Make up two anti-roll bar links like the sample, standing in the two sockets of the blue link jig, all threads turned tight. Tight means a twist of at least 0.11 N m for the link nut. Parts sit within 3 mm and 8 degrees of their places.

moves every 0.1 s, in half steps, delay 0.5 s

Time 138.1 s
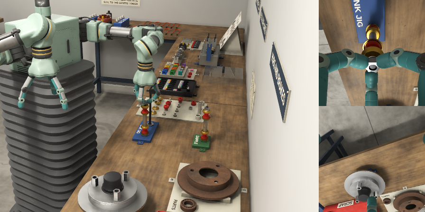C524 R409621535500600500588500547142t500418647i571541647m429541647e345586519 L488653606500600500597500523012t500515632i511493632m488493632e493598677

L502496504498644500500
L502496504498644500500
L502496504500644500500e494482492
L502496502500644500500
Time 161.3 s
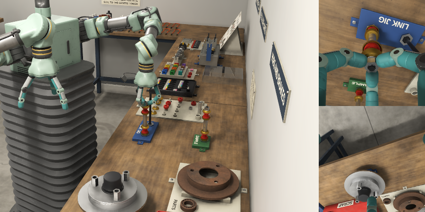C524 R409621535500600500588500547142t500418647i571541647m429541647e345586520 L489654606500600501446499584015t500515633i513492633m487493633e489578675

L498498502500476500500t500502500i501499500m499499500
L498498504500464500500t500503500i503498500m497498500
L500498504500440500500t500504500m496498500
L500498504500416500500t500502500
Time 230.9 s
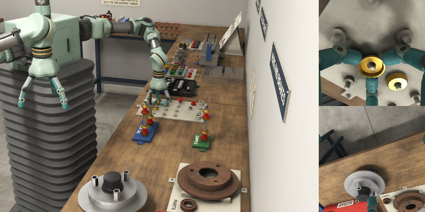C524 R410620535500600500588500547142t500418647i571541647m429541647e345585519 L502690693500600500589500455031t500523633i520488633m479488632e482605755

Li485508491m515508491
hold
hold
L498482500
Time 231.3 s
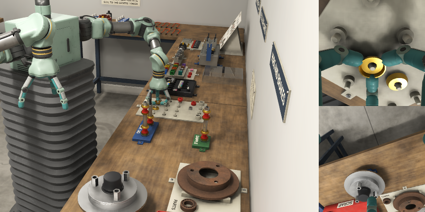C524 R410620535500600500588500547142t500418647i571541647m429541647e345585519 L502690693500600500589500455028t500523631i519490631m481489631e482605755

L498466500
L496444492
L495428480500502500500
L491414445500506500500
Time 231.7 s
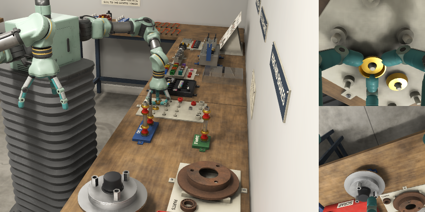C524 R410620535500600500588500547142t500418647i571541647m429541647e345585519 L502690693500600500589500455028t500522631i519490631m481489631e482605755

L487406411500508500500
L484406383500508500500
L481410371500508500500
L481414367500506500500e551454377
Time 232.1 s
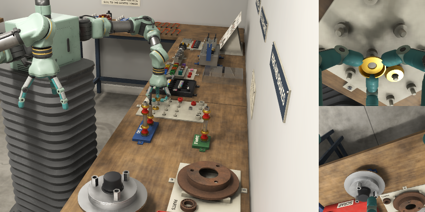C524 R410620535500600500588500547142t500418647i571541647m429541647e345585519 L502685692500600500589500455028t500522631i519490631m481489631e481603756

L479416367500508500500e543452372
L479414369500506500500e533446370
L479416371500508500500
L481418377498506500500
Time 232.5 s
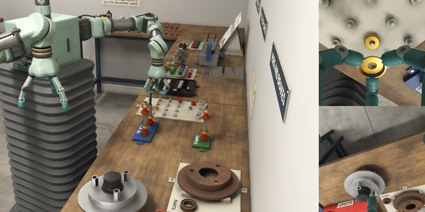C524 R410620535500600500588500547142t500418647i571541647m429541647e345585519 L500671680500600500588500452028t500522631i519490631m481489631e487597747

L484426387498506500500
L487440411498506500500i485509491m514509491
L489456437
L494476468
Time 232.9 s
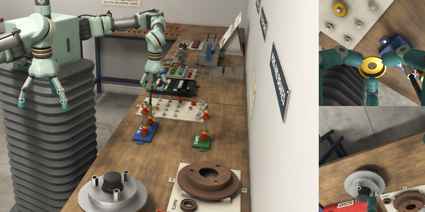C524 R410621535500600500588500547142t500418647i571541647m429541647e345585519 L497655653500600500585500448028t500522631i519490631m481489631e494589726

hold
hold
hold
L500498504
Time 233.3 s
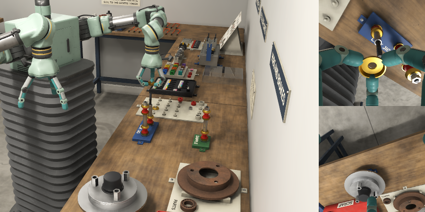C524 R409621534500600500588500547142t500418647i571541647m429541647e345585519 L494643634500600500583500444028t500522631i519490631m481490631e495581706

hold
hold
L500498504
L500498506
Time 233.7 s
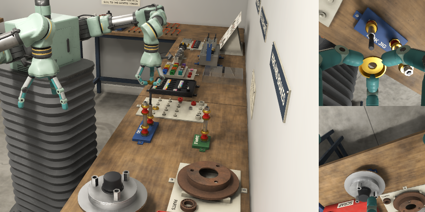C524 R409621535500600500588500547142t500418647i571541647m429541647e345585519 L493641631500600500583500444028t500522631i519490631m481490631e495579702

hold
hold
hold
hold
L498512502
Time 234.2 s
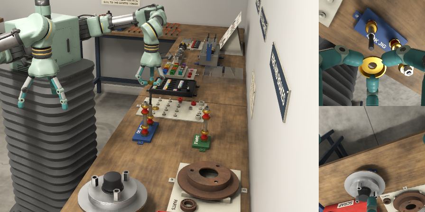C524 R409621535500600500588500547142t500418647i571541647m429541647e345585519 L493641631500600500583500444028t500522631i519490631m481490631e495579702

L498528504
L498542504
L500544504
L500540504500500500500
L498532504
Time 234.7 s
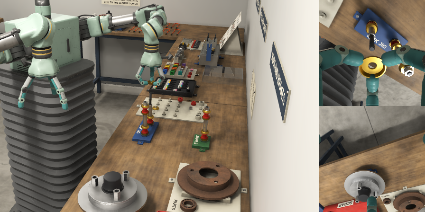C524 R409621535500600500588500547142t500418647i571541647m429541647e345585519 L494641631500600500583500444028t500522631i519490631m481490631e495579702

L498530504
L498532502t500489493i486510491m514509491
L500546504
L498558504
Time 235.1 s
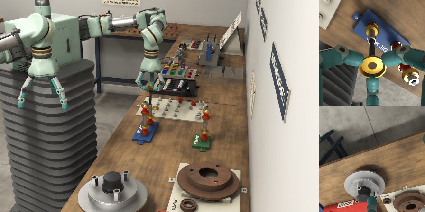C524 R409621535500600500588500547142t500418647i571541647m429541647e345585519 L493647631500600500583500444028t500522631i519490631m480490631e496583702

L498560504
L498550502
L500530502
hold
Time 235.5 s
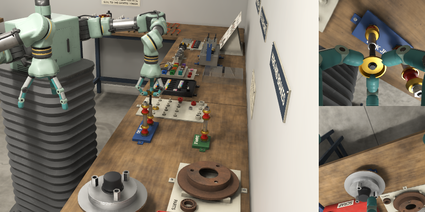C524 R409621535500600500588500547142t500418647i571541647m429541647e345585519 L493653632500600500583500444028t500522631i519490631m481490631e496587702

hold
hold
Lt500491495i489507493m511507493
Lt500497498i496503498m504503498
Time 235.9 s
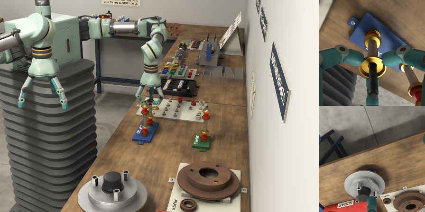C524 R409621535500600500588500547142t500418647i571541647m429541647e345585519 L493664632500600500583500444028t500522631i519491632m481490631e497593701

L498496502t500501500i501500500m499500500
Lt500502500i501499500m498499500
Lt500503500i502499500m498499500
Lt500503500i503498500m497498500
Lt500503500
Li503498500
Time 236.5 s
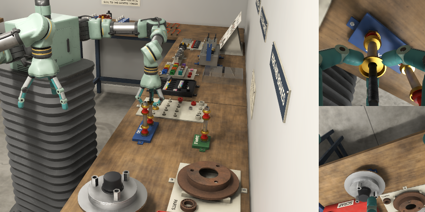C524 R409621535500600500588500547142t500418647i571541647m429541647e345585519 L493665632500600500583500444028t500523631i519491632m481490631e497594701

Lt500501501i502498500m499499501
Li501498500m499499501
Lm499499501
hold
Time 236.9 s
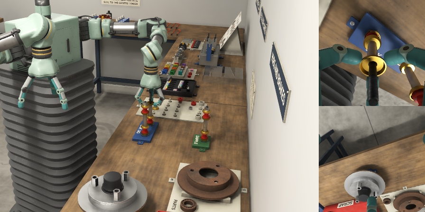C524 R409621535500600500588500547142t500418647i571541647m429541647e345585519 L493665632500600500583500444035t500526631i522489632m478488631e497594701

L500494504
L500486504m500499500
L500470504
L500436502500502500500
L502404504500504500500
L511382519500506500500
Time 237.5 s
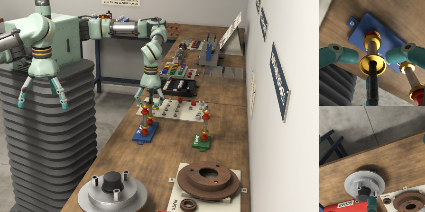C524 R409621535500600500588500547142t500418647i571541647m429541647e345585519 L493665632500600500583500444041t500528632i525486632m475487632e497594701

L526388537500508500500
L552436567500508500500
L573492590500506500500
L586540605500506500500
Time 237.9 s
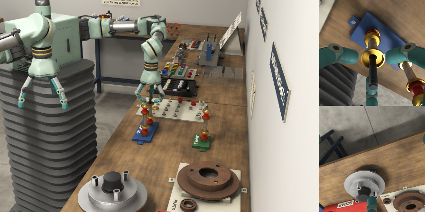C524 R410621535500600500588500547142t500418647i571541647m429541647e345585519 L494658632500600500583500443041t500528632i525486632m476486632e497591702

L590556607500506500500
L588560607
L586558605500504500500
L584558605500504500500
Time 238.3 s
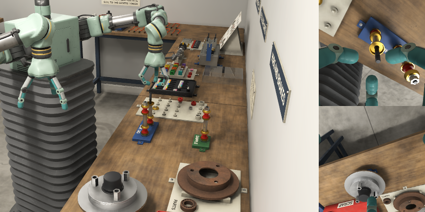C524 R409621535500600500588500547142t500418647i571541647m429541647e345585519 L499642638500600500580500440041t500528632i525486632m475486632e495580707

L584558605500506498500
L586558605500506498500
L586558605502506498500
L586558605500506498500
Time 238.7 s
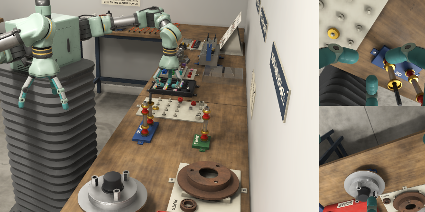C524 R410620535500600500588500547142t500418647i571541647m429541647e345585519 L513651654500600500578500438041t500528632i525486632m475486632e494585722

L585560601500506498500
L573568588
L558572571500504498500
L536568546
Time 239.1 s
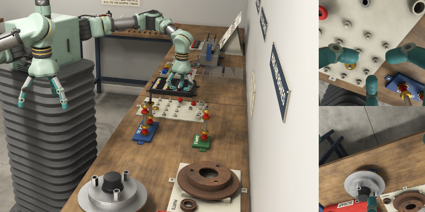C524 R409620535500600500588500547142t500418647i571541647m429541647e345585519 L531662674500600499576500435041t500528632i525486632m475486632e493591732

L517554523
L504532506
hold
L498500500
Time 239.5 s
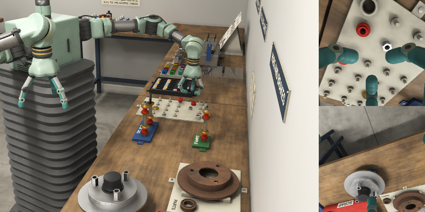C524 R410620535500600500588500547142t500418647i571541647m429541647e345585519 L545674691499600499574500433041t500528632i525486632m475486632e492597735

hold
hold
hold
hold
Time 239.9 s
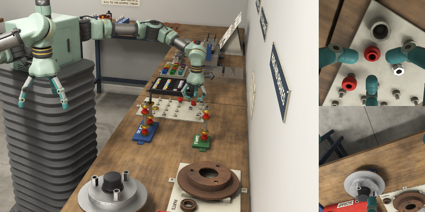C524 R410620535500600500588500547142t500418647i571541647m429541647e345585519 L549683695500600500573500432041t500528632i525486632m475486632e492603734

L496496500
hold
L496496500
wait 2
L496514500t500499500i499500500m501501500
L496530502t500496499i494503498m505503498
L494544502t500497500i497501500m503502500
L496542502t500497499i496502498m504502498
L496528502t500492497i491505495m510506495
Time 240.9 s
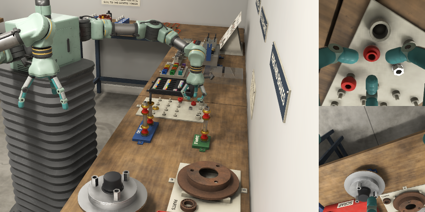C524 R410620535500600500588500547142t500418647i571541647m429541647e345585519 L549683695500600500573500432041t500528632i525486632m475486632e492603734

L498512502502500500500t500499500i498501500m502501500
Lt500496498i493504497m507504497
Lt500503503i505497504m495497504
hold
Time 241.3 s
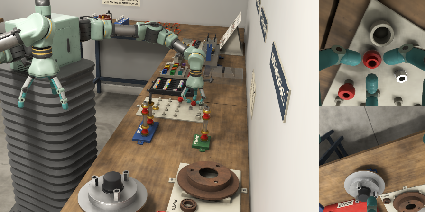C524 R410620535500600500588500547142t500418647i571541647m429541647e345585519 L549689695500600500573500432034t500525632i521488632m479488632e492606733

Li504498503m496498503
Lt500494497i493504496m507504496
Lt500488494i484509490m516509490
Lt500485491i480511486m519511486
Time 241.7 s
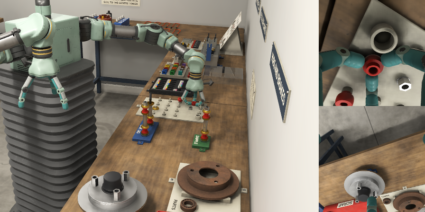C524 R410620535500600500588500547142t500418647i571541647m429541647e345585519 L549692695500600500573500432024t500522631i517490630m484490630e493608732

Lt500488493i484510489m516509489
hold
hold
Lm516509488
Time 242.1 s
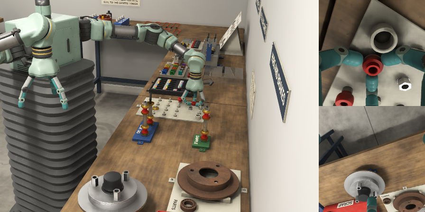C524 R410620535500600500588500547142t500418647i571541647m429541647e345585519 L549692695500600501573500432028t500522632i519489632m481489632e493608732

Li483509488
hold
hold
L498488500
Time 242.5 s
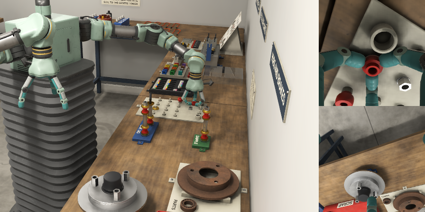C524 R410620535500600500588500547142t500418647i571541647m429541647e345585519 L549692695500600501573500432021t500519631i516491631m485491631e493608732

L496476500
L494458498
L490442493
L475428475
L453420447
L430420420
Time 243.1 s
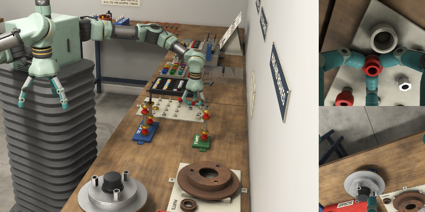C524 R410620535500600500588500547142t500418647i571541647m429541647e345585519 L548692695500600501573500432021t500519631i516491631m484491631e493608732

L417426403
L411430399
L411434397e510462464
L409434397e510462458
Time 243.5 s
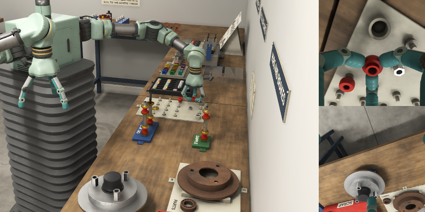C524 R410620535500600500588500547142t500418647i571541647m429541647e345585519 L548685695500600500573500432021t500519631i516491631m484491631e492603734

L411436399498500502500e513462447
L409436399
L411434399i484510487
L411434397
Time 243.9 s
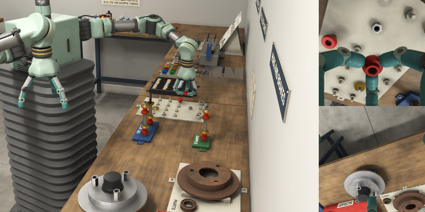C524 R409620535500600500588500547142t500418647i571541647m429541647e345585519 L534670679501600501573500432021t500519631i516491631m484491631e492596734

L411434397
L415438403
L421442412
L434452428
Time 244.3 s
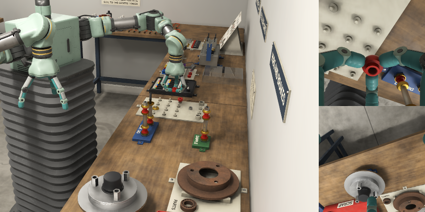C524 R410621535500600500588500547142t500418647i571541647m429541647e345585519 L521661663501600500573500432021t500519631i516491631m484491631e494589726

L451462445500498500500
L470478468
hold
L496496500
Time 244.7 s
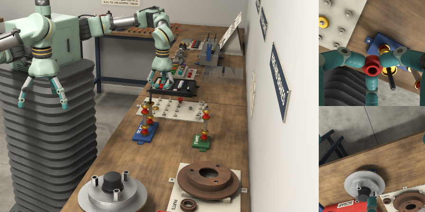C524 R409621535500600500588500547142t500418647i571541647m429541647e345585519 L504648643500600500573500432021t500519631i516491631m485491631e495582713

hold
hold
hold
hold
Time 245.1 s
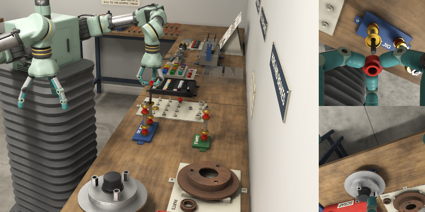C524 R409621535500600500588500547142t500418647i571541647m429541647e345585519 L494641632500600501574500432021t500519631i516491631m485491631e495578702

hold
L500498504
hold
hold
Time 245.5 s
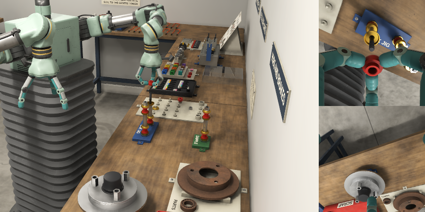C524 R410621535500600500588500547142t500418647i571541647m429541647e345585519 L493641631500600500574500433021t500519631i516491631m485491631e495578702

hold
L498514504
L496532504
L496544504
L496542504
L498534504
L498532504
L498540502
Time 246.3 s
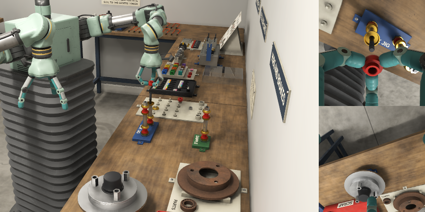C524 R409621535500600500588500547142t500418647i571541647m429541647e345585519 L493642631500600500574500433021t500519631i516491631m485491631e495578702

L498552504
L498558502
L500554504
L500536502
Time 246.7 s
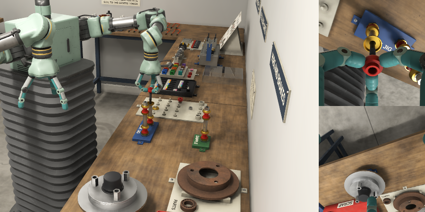C524 R409621535500600500588500547142t500418647i571541647m429541647e345585519 L493650631500600500574500433021t500519631i516491631m485491631e496583702

Li483510486
hold
hold
Lt500491495i487508490m512507492
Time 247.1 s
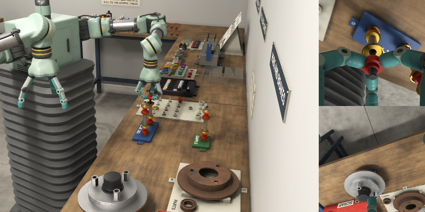C524 R409621535500600500588500547142t500418647i571541647m429541647e345585519 L493659631500600500574500433021t500519631i516491631m485491631e497589701

L498496504t500497498i495503497m505503497
Lt500501500i501500500m499500500
Lt500502500i502499500m498499500
Lt500503500i503498500m497498500
Lt500504500i504498500m496498500
Lt500507500i507496500m493496500
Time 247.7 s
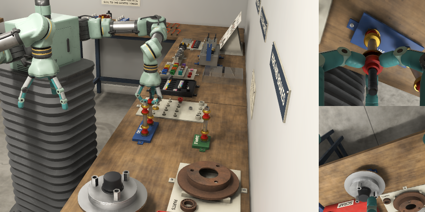C524 R409621535500600500588500547142t500418647i571541647m429541647e345585519 L493662631500600500574500433021t500519631i516491631m485491631e497592701

Li506497501m494497501
Lt500504501m496497501
Li502499501
Lm499499501
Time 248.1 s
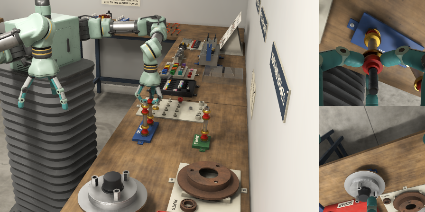C524 R409621535500600500588500547142t500418647i571541647m429541647e345585519 L493662632500600500574500433025t500521632i517490632m483490631e497591701

L500496502
L500494502
L498484502
L498468502
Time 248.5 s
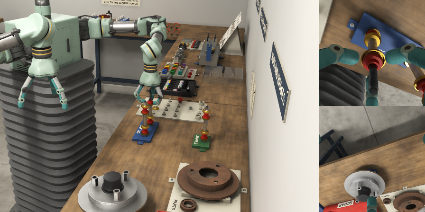C524 R409621535500600500588500547142t500418647i571541647m429541647e345585519 L493662632500600500574500433040t500529632i524486632m476486632e497591701

L498432504
L503402510
L516396537
L534418568500502502500
L553472601
L562520618
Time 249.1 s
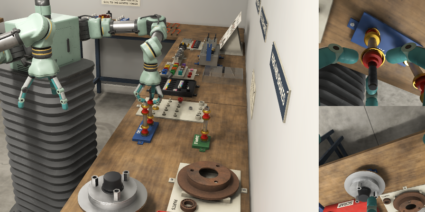C524 R409621535500600500588500547142t500418647i571541647m429541647e345585519 L493660631500600500574500432041t500529633i524486633m476486633e497590701

L567556626500500500500
L567564626
L565566626
L563564626
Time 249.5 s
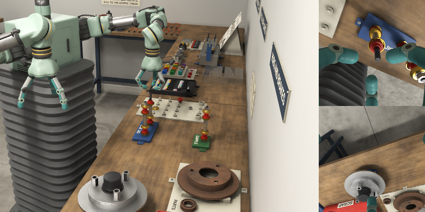C524 R409621534500600500588500547142t500418647i571541647m429541647e345585519 L495644636500600500574500432041t500529633i524486633m476486633e495580707

L563564626
L565564626
L565564626
L564566622
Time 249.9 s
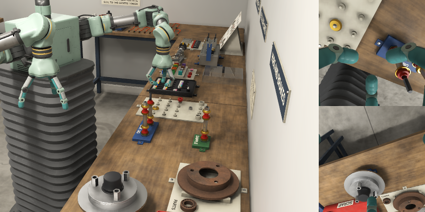C524 R410620535500600500588500547142t500418647i571541647m429541647e345585519 L507651656499600500573500432041t500529633i524486633m476486633e494584726

L556572607
L545578589
L529574558500502498500
L514560531
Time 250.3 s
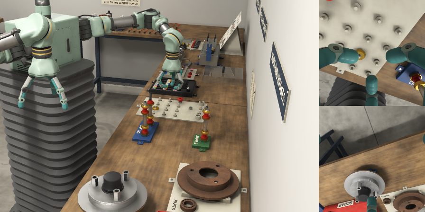C524 R409620535500600500588500547142t500418647i571541647m429541647e345585519 L519662678499600500573500432041t500529633i525486633m476486633e489591741

L504534508
hold
L498500498
hold
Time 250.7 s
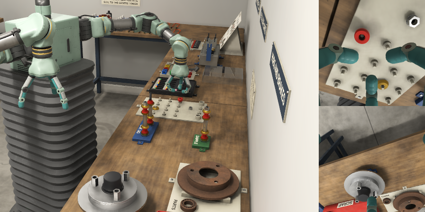C524 R410620535500600500588500547142t500418647i571541647m429541647e345585519 L528673696499600500573500432041t500529633i525486633m476486633e485597749

hold
hold
hold
hold
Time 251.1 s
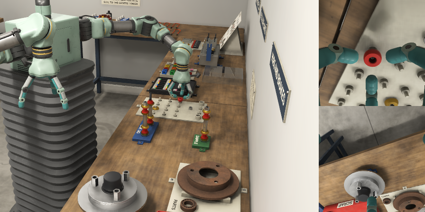C524 R410620535500600500588500547142t500418647i571541647m429541647e345585519 L532684701500600500573500431041t500529633i525486633m476486633e485601750

L498496498
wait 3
L496508502t500495500i496502500m504502500
L496518504t500495499i495503498m505503498
L496524504t500497500i497501500m503502500
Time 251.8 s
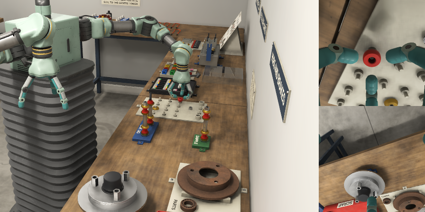C524 R410620535500600500588500547142t500418647i571541647m429541647e345585519 L532684701500600500573500431041t500529633i525486633m476486633e485601750

L496522504t500496498i495503497m505504497
L496514502t500491495i488507493m511507493
Lt500500499i498501500m502501500
Lt500503502i504498503m496497503
Lt500504503i506496504m494496504
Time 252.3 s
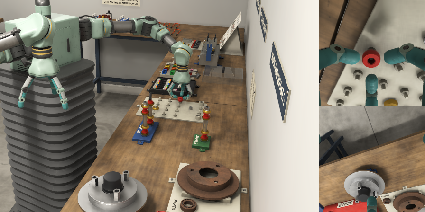C524 R410620535500600500588500547142t500418647i571541647m429541647e345585519 L532685701500600500573500431035t500525633i522487632m478487632e485602749

hold
Lt500496501i497502501m503502501
Lt500493500
Li495503499m505503499
